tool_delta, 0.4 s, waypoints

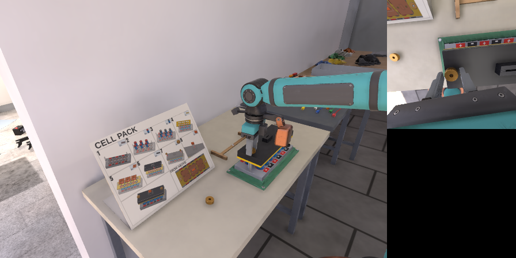R 197 475 723, 0 100 1, 58 0 82, 38. Base. Camera 605, -2 46 89, 100 5 0

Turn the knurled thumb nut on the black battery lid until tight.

R500500500501500431500 B500500500
